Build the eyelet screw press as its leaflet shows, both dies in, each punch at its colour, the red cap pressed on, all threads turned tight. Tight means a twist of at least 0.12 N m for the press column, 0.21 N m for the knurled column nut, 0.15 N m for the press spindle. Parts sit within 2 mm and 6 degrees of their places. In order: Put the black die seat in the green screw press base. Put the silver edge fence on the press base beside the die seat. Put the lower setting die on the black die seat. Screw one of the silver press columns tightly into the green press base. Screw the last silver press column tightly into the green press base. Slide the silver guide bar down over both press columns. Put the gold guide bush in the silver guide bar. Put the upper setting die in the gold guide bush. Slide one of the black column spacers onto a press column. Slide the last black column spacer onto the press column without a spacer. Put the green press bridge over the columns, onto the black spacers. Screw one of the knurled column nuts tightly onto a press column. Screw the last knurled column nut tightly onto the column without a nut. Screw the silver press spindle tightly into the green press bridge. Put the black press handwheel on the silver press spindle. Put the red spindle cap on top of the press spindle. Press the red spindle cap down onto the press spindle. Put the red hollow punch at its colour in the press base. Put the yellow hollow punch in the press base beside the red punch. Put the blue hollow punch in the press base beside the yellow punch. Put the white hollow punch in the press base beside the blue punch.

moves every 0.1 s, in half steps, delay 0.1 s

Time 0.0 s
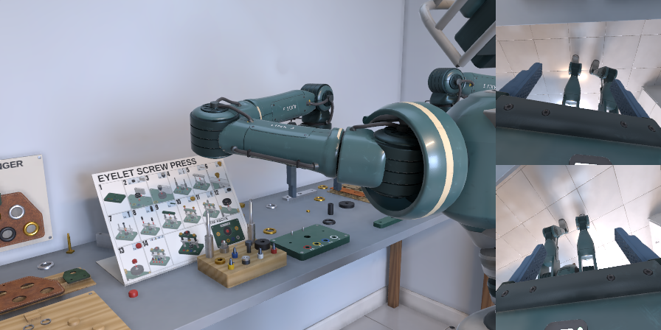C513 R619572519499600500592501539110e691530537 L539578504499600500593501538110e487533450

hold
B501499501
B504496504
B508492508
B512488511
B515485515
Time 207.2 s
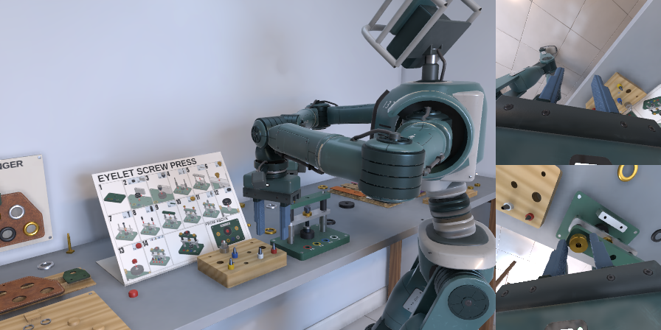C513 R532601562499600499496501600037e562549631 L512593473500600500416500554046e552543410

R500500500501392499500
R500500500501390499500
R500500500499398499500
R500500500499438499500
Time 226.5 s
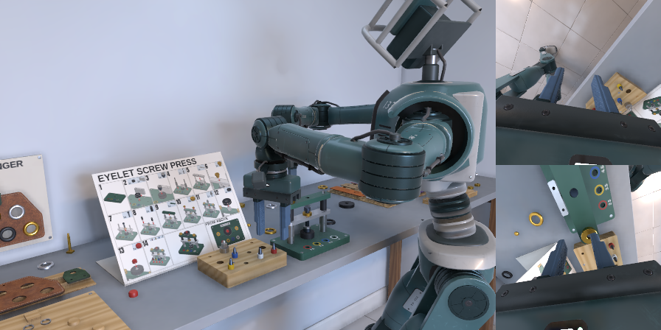C513 R529594570503600501555500416039e565549635 L512593473500600500416500554046e552543410

R471534600509456490500
R469534598511454491500
R468534600511450491500
R468534600511448491500
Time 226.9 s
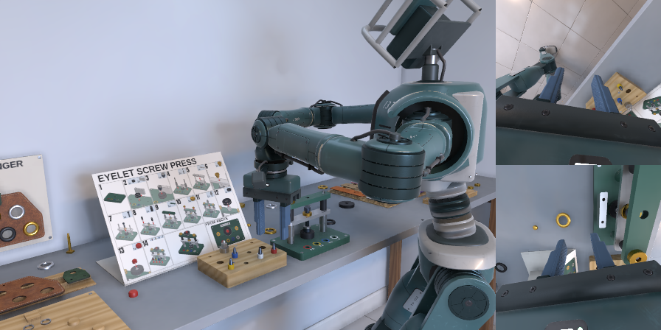C513 R522601592508599510579500439039e570550640 L512593473500600500416500554046e552543410

R466534598512448492500
R465532600512448495500
R465532600514446496500
R465532600515446498500
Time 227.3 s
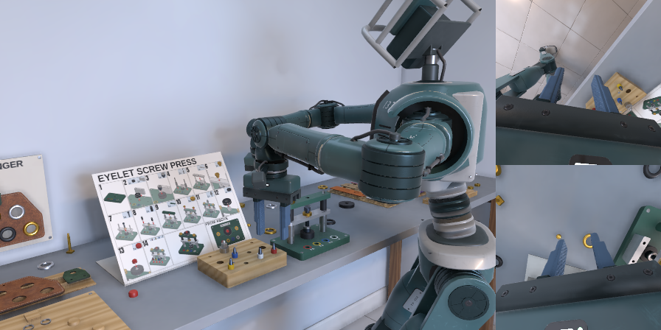C513 R514609614507597522597499474039e573550643 L512593473500600500416500554046e552543410

R464532599514446499500
R463532596514446499500
R463532596514448502500
R463534596513450503500
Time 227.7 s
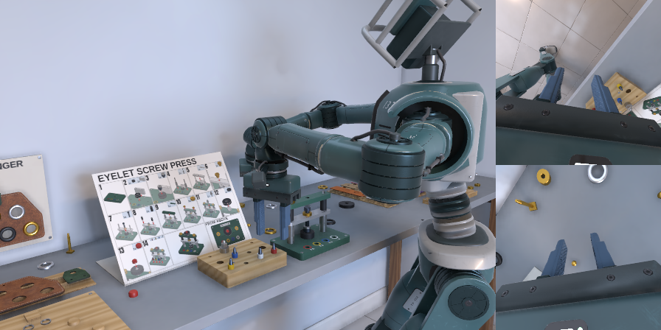C513 R505617638494593535598500519039e576551646 L512593473500600500416500554046e552543410

R463536593513454503500
R463540590512456505500
R467542580509460505500
R472542568507466504500
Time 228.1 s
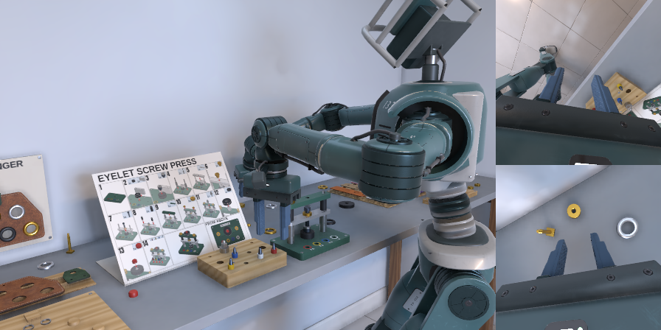C513 R497624655480590539589500546039e579554648 L512593473500600500416500554046e552543410

R476536554506474505500
R481526539504482504500
R490514520503490503500
R496506504
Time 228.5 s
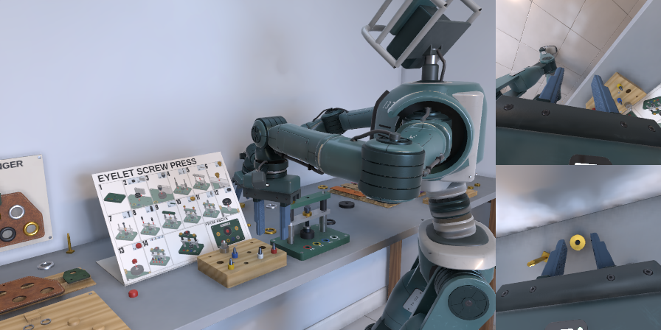C513 R493631667471588538579500561039e579558647 L512593473500600500416500554046e552543410

hold
hold
R498508493497500500500
R498516490496500502500
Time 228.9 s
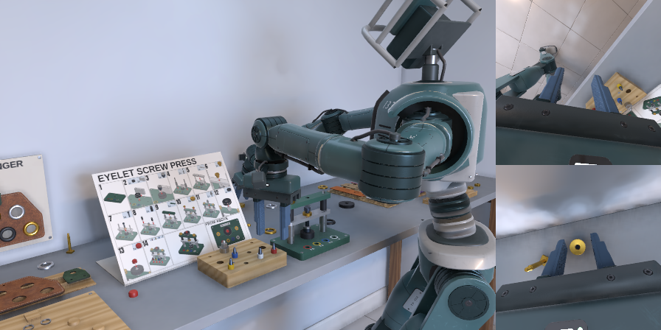C513 R492632666470588538579500561039e579558647 L512593473500600500416500554046e552543410

R499524492
R500524497
R499516499
R499506499
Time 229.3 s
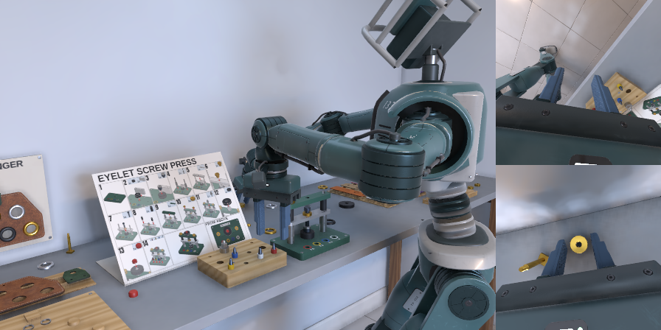C513 R492636665470588537579501561039e578560646 L512593473500600500416500554046e552543410

hold
hold
R500500500500500500461
hold
hold
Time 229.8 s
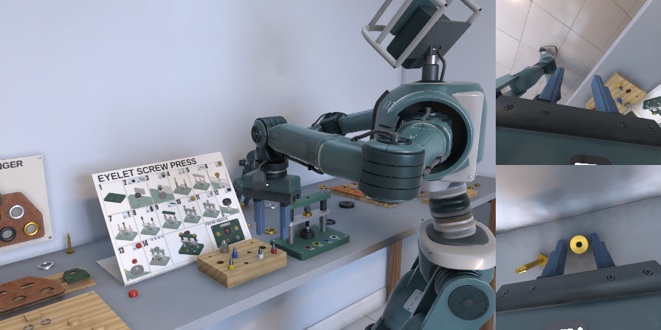C513 R492637665470588537579501561034e578561645 L512593473500600500416500554046e552543410

hold
hold
hold
R500498500
R504482498500504500500
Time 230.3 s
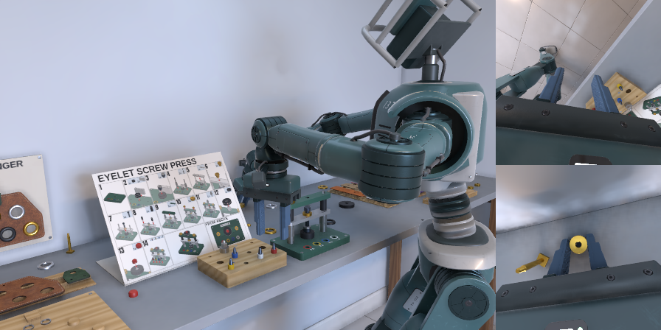C513 R492637665470588537579501561027e578560645 L512593473500600500416500554046e552543410

R508462494500508500500
R520448475500516500500
R534446458500522500500
R548450443500528500500
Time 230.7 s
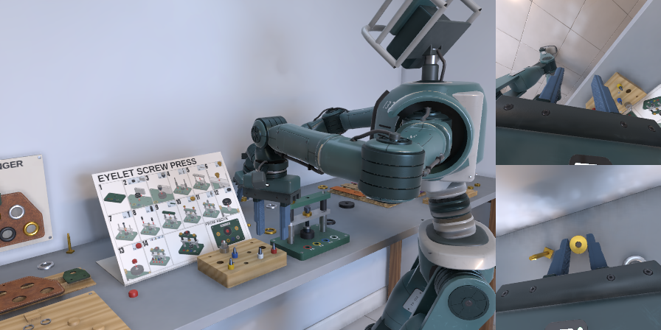C513 R498625659475588541587502550027e581555649 L512593473500600500416500554046e552543410

R557454433500532500500
R559460427500534500500
R561466425501536499500e497482500
R561468428500536497500e494486498
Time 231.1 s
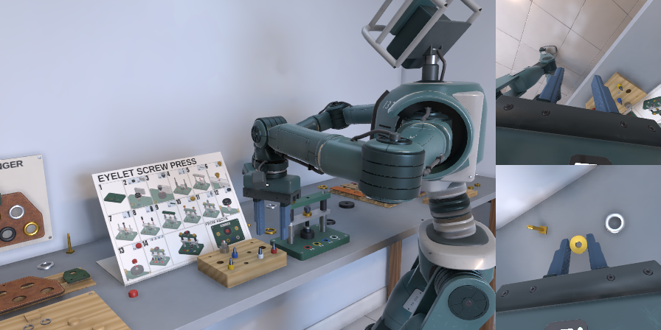C513 R510617645485588545596501530027e583551651 L512593473500600500416500554046e552543410

R561470428499536499500e493492496
R559470427500536500500e490494494
R558472428500536500500e481492488
R556472427499536499500
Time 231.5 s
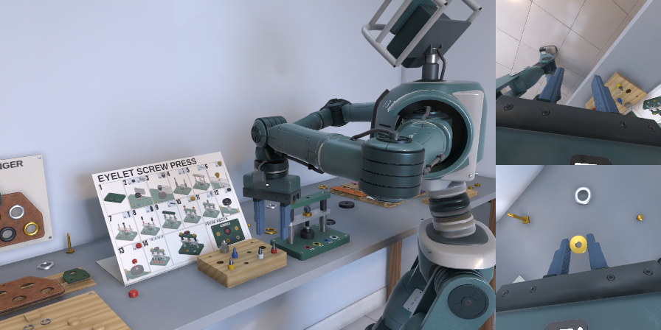C513 R523611630497588547600502504027e581549650 L512593473500600500416500554046e552543410

R558470428500536497500e476482484
R556468427499536499500e469454481
R558470426500536500500e470440476
R559470424500536500500e470440474
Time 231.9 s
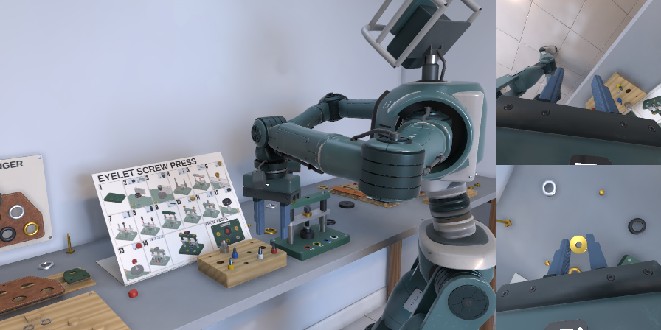C513 R535604614510588546597501477027e576541646 L512593473500600500416500554046e552543410

R562468421499536499500e468434464
R563470420499534499500e471434461
R564470418499534499500e473440458
R559478424499530499500e476452460
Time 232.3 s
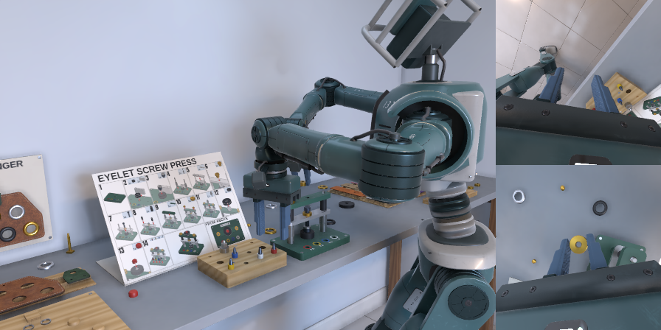C513 R549598597521588542589501453027e570527638 L512593473500600500416500554046e552543410

R552488432499524499500e478474467
R543496442499520499500e480492474
R534502455499514499500
R520502475499508499500
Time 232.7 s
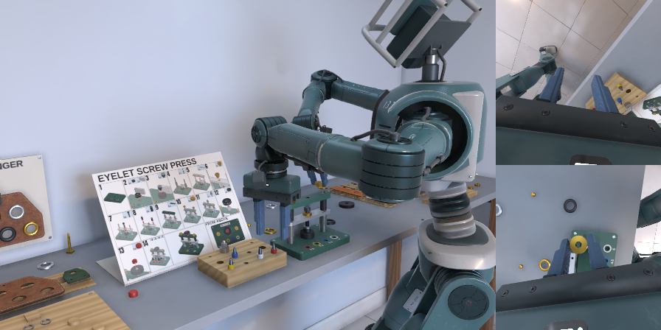C513 R559596585528588538581500441027e565524632 L512593473500600500416500554046e552543410

hold
hold
hold
R500502500
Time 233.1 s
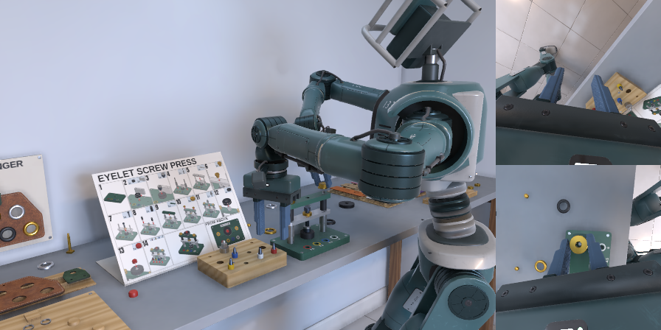C513 R560596584529588537580499440027e565524632 L512593473500600500416500554046e552543410

R500508500
R500510500
R501510501
R501512501
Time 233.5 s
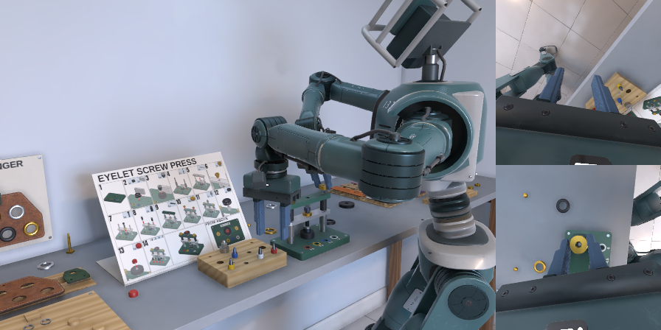C513 R560598584529588537580499440027e565525632 L512593473500600500416500554046e552543410

R500512500
R500508500
R500504500
hold
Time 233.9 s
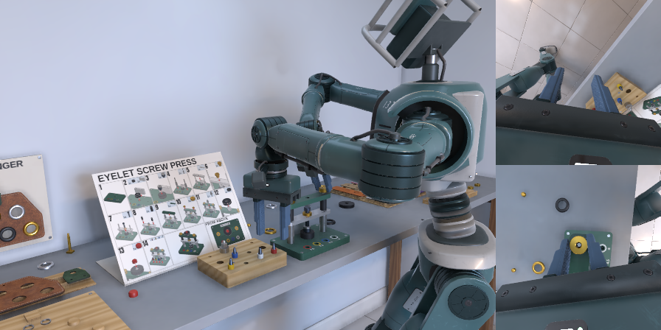C513 R560600584529588537580499440027e564526631 L512593473500600500416500554046e552543410

hold
R500502500500516500500
R501502499500532500500
R501502499500536500500
R500502500500536500500
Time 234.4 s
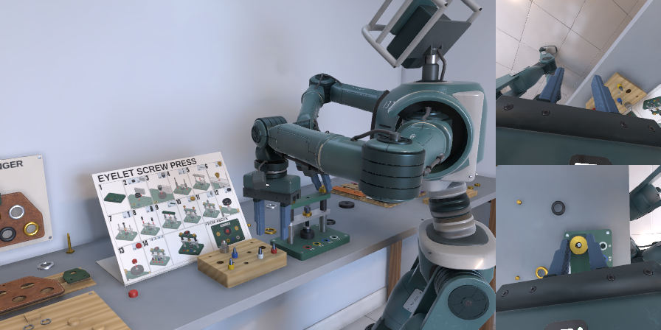C513 R560600584535588531568499426027e565527633 L512593473500600500416500554046e552543410

R500502500500538500500
R500502500500538500500
R500502500500538500500
R500502500500538500500
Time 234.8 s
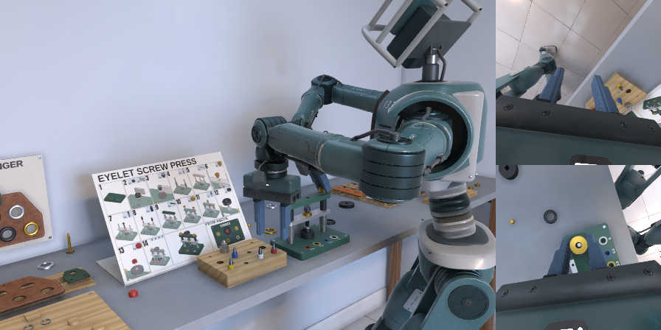C513 R561600584544588519542498409027e568528637 L512593473500600500416500554046e552543410

R500504500500538500500e515498516
R500504500500538500500
R500504500500538500500
R500504500500538500500
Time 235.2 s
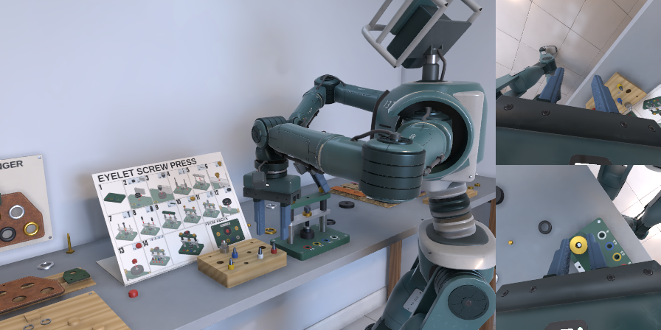C513 R561600583547588507518498402027e571528640 L512593473500600500416500554046e552543410

R500504500500536500500
R501504501500534500500
R500504503500522500500
hold
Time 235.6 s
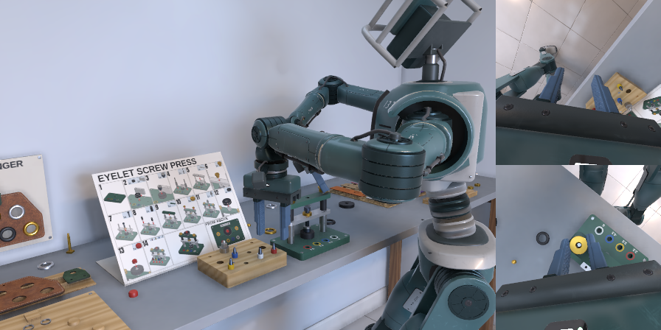C513 R561600583548588496495498400027e575529644 L512593473500600500416500554046e552543410

R500504503
hold
R500500500
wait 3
R499500501500500500512
R500502503
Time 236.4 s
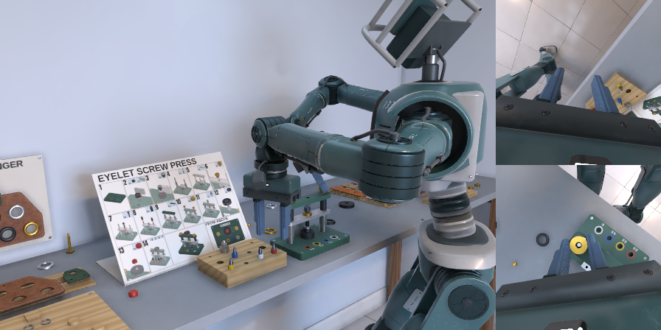C513 R561600583548588496495498400029e575529644 L512593473500600500416500554046e552543410

hold
hold
R500500500501500501500
R500500500502500507500
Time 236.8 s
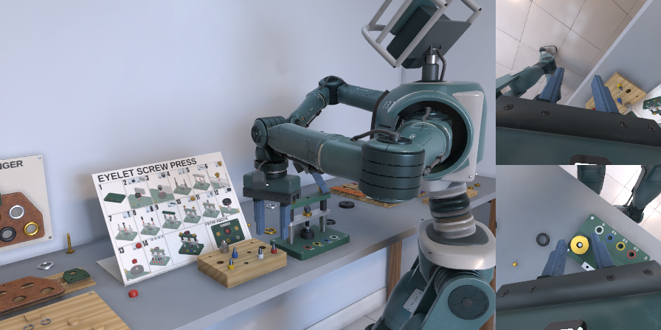C513 R561600583548588496494498400039e575529644 L512593473500600500416500554046e552543410

R500500500501500517500
R497500500502500525500
R497498500502500528500
R499498499502500531500
